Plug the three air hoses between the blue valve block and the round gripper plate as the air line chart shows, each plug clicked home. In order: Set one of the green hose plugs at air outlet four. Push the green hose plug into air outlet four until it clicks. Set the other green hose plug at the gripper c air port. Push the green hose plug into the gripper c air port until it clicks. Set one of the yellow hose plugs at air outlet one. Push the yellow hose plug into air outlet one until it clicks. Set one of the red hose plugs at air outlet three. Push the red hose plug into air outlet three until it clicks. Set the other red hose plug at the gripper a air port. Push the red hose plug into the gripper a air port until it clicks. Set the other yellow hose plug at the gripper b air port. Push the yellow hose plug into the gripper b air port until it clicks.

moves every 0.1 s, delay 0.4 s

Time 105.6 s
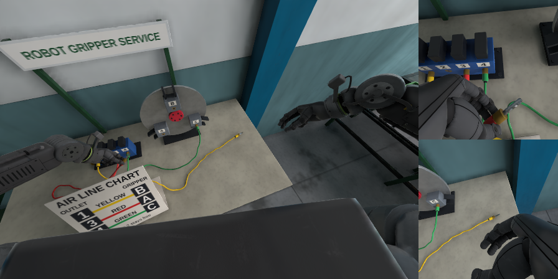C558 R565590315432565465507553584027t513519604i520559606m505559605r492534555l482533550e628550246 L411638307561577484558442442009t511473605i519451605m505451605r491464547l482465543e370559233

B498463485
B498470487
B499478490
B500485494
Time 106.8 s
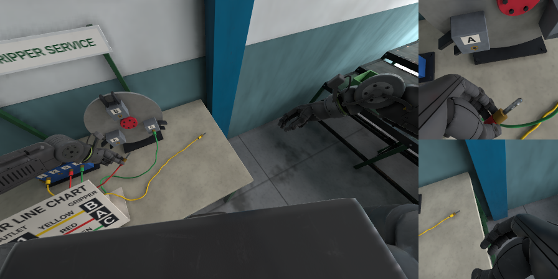C558 R565590315432565465508553584027t513519604i520559606m505559605r492534555l482533550e632550245 L411639307562577484557442442009t511473605i519451605m505451605r491464547l482465543e375559235

hold
L499500501498494499500
L498500503496487499500
L496500507494479498500
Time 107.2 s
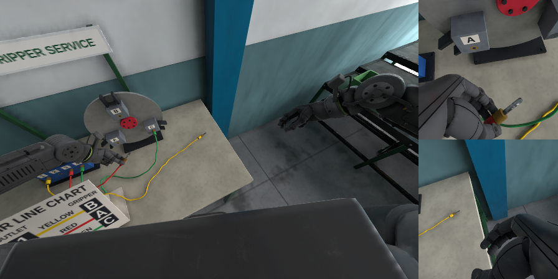C558 R565590315432565465508553584027t513519604i520559606m505559605r492534555l482533550e632550245 L411638307561577484558442442009t511473605i519451605m505451605r491464547l482465543e374559235

L495501509493473497500
L493503511492468496500
L491504511492466496500t504479492m499513493
L488506511492466496500
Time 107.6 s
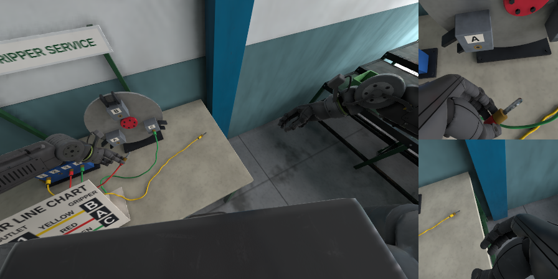C558 R565590315432565465508553584027t513519604i520559606m505559605r492534555l482533550e632550245 L410639308563576487562440449009t511473605i519451605m505451605r491464547l482465543e375559235

L486507512493466496500
L484510512493466496500
L482511512494466497500
L483512511494471498500
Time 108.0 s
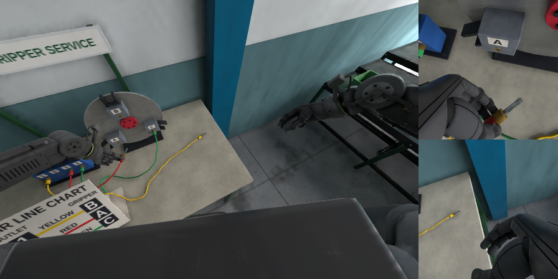C558 R565590315432565465508553584027t513519604i520559606m505559605r492534555l482533550e632550245 L408640312568573504572434479009t512473605i519451605m504451605r491464547l482465543e375561238

L484510509495477499500
L490507505497485500500
Lm501511494
hold
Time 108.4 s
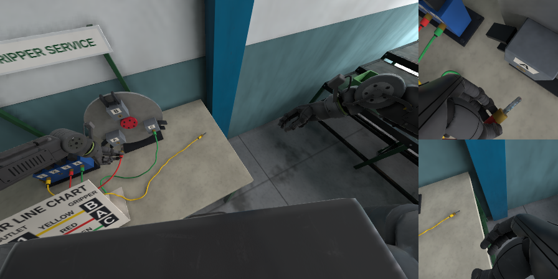C558 R565590315432565465508553584027t513519604i520559606m505559605r492534555l482533550e632550245 L403643317566571525570430513009t512473605i519451605m503452605r491464547l482465543e376563241

hold
L500499499500500500500
Lt501479492m500511495
hold
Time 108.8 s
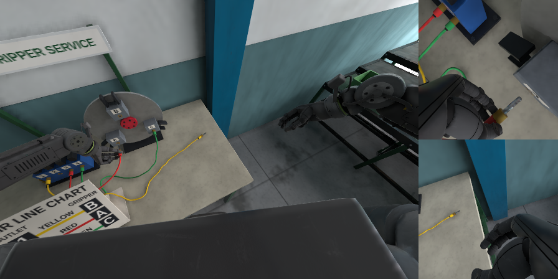C558 R565590315432565465508553584027t513519604i520559606m505559605r492534555l482533550e632550245 L399645319561572533567431527009t513473605i519451605m504452605r491464547l482465543e377565243

L500499501
L499497505
L498496507
L497497507
L497499506
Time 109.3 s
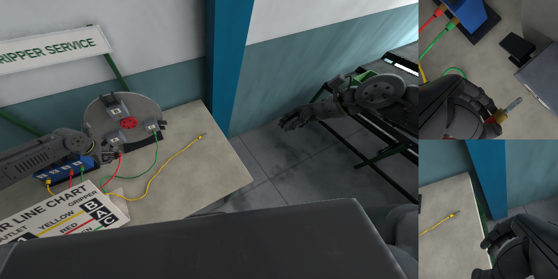C558 R565590315432565465508553584027t513519604i520559606m505559605r492534555l482533550e632550245 L399645319561572533567431527009t512473605i519451605m505451605r491464547l482465543e377565244

L497499505
L497499505
L497499506
L497499507
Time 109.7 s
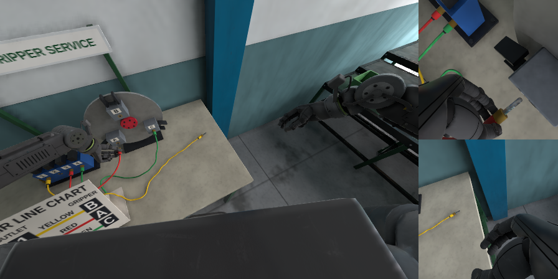C558 R565590315432565465508553584027t513519604i520559606m505559605r492534555l482533550e632550245 L398645322561572533566430527009t512473605i519451605m505451605r491464547l482465543e377565245

L496499507
L496499507501500500500
L496499508503500501500
L497499508504500502500
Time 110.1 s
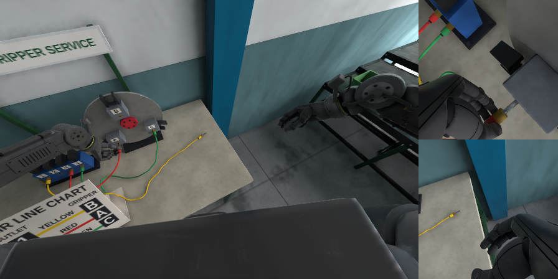C558 R565590315432565465508553584027t513519604i520559606m505559605r492534555l482533550e632550245 L397645324561572533566431527009t512473605i519451605m505451605r491464547l482465543e378566246

hold
hold
hold
L499498501
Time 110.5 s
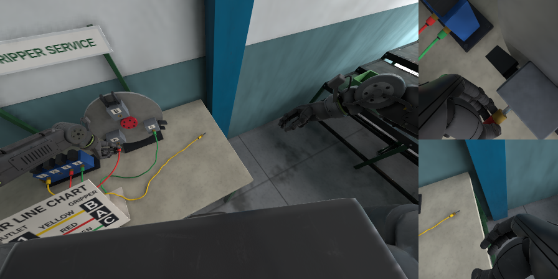C558 R565590315432565465508553584027t513519604i520559606m505559605r492534555l482533550e632550246 L396645326561572534567430526009t511473604i519450605m505451605r491464547l482465543e378567248

hold
Lt502484495i499507498m500509496
L500499501t501494499i500502500m500503499
L501500499t500501500i500499500m500499500
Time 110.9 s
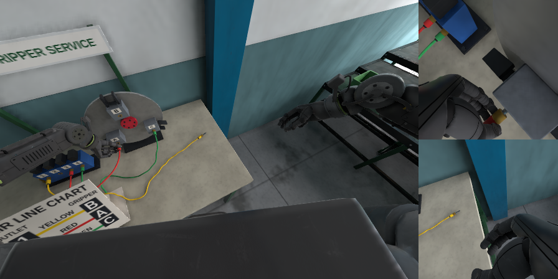C558 R565590316432565465508553584027t513519604i520559606m505559605r492534555l482533550e632550246 L396645327560572535568431525009t511473604i519450605m505451605r491464547l482465543e378567249

L504500493500500500500t500501500m500499500
L507500487499500499500t500502500i500498500m500498500e497494493
L510500482t500502500i500498500m500498500e496492491
L510499480499500499500t500503500i500496500m500496500
L507499485m500497500
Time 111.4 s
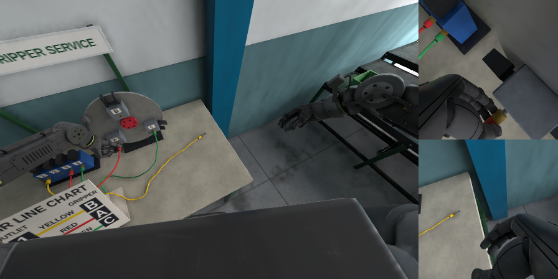C558 R565590316432565465508553584027t513519604i520559606m505559605r492534555l482533550e632550246 L395645327560572535568431525011t511474605i519450606m505451605r491464547l482465543e378567249

Li500499500m500497500r500500501l500500501
Lt501500500l500502502
L501500499r500502505l501502505
Li501500500r500501503l500501503
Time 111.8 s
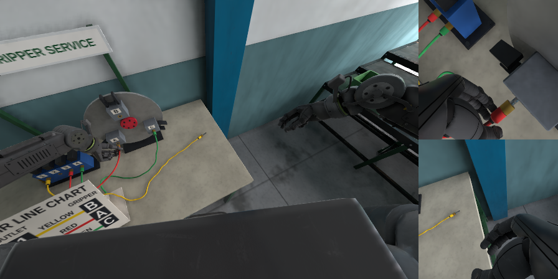C558 R565590315432565465508553584027t513519604i520559606m505559605r492534555l482533550e632550245 L398645322561571535567431526017t511476605i519446605m505447606r491464547l482465543e377565245

Lr500502504l500500502
Lt501493500i500505500m500506500r500501504l500501503
Ll501501503
Lt500493500i500506500m500506500
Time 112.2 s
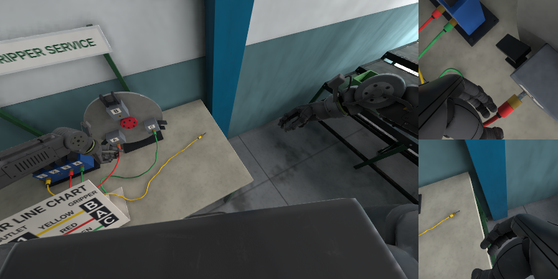C558 R565590315432565465508553584027t513519604i520559606m505559605r492534555l482533550e632550245 L399645321561571535567430526020t512478605i519445605m505445606r491465549l482466545e377564244

L500499499t500494500i500506500m500506500
Lt500494500i500506500m500506500
Lt500494499i500502499m500506499
Lt500492499m500507499
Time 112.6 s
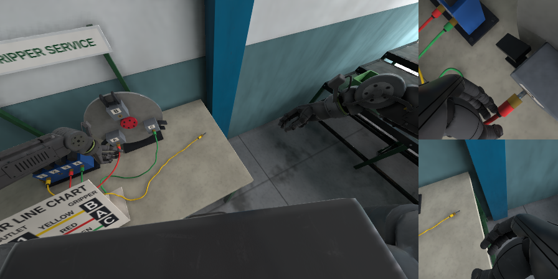C558 R565590315432565465508553584027t513519604i520559606m505559605r492534555l482533550e632550245 L399645321561571534567430526012t513473605i520449606m505449606r491467554l482467549e377564244

Lt500494499m500507499
Li499503499m500503498
Lt501485495i499508498m499508495r500499499l500500499
L500500500t502481492i498510497m499510494r500500497l500500498
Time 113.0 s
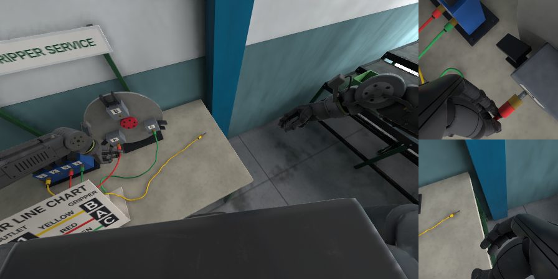C558 R565590315432565465508553584027t513519604i520559606m505559605r492534555l482533550e632550245 L399645320561571534567430526003t513469606i520452606m505453607r491467555l482467550e377564244

L500500501t502481493l501500498
L499499504r500500498l501499498
L497499507t502480493i498509497r500500498l501499498
L495499510t502477491i498511496m499512494r500500498
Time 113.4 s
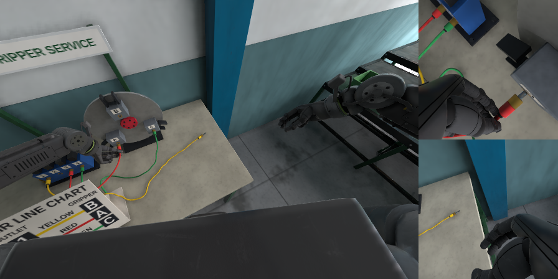C558 R565590315432565465508553584027t513519604i520559606m505559605r492534555l482533550e632550245 L399645320561571534567430526002t513468606i520453606m505454607r491466555l482467550e377564244

L494499513t503474489i498512495m499513493r500500498l500500498
L493499515t504471487i497513495m500514492r500500498l500500498
L493499516t504469485i497515494m500515491r500500498
L494499515t505466482i497516493m500517490r500499498l500499498
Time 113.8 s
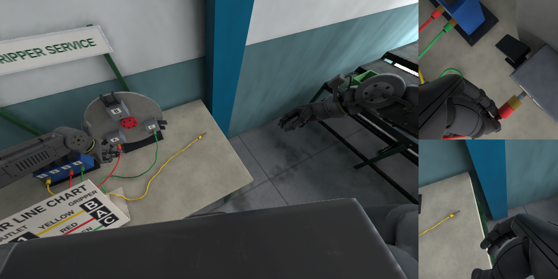C558 R565590316432565465508553584027t513519604i520559606m505559605r492534555l482533550e632550246 L399645321561572534567430526001t512468606i520453606m505455606r492466552l483467547e377565245

L495499511
L497499509
Li497517492r500499499l500499499
L497500507
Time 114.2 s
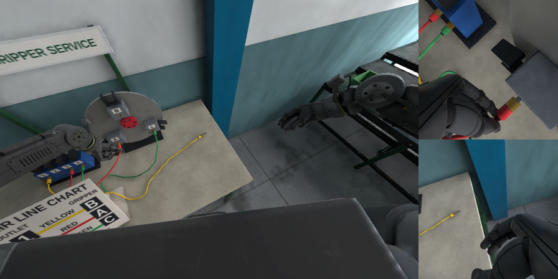C557 R565590316432565466507553585027t513519604i520559606m505559605r492534555l482533550e631551247 L397645325561572534567430526001t512468606i520454606m504455606r492466549l482467545e377566249

hold
Li495515493r500499499
hold
hold
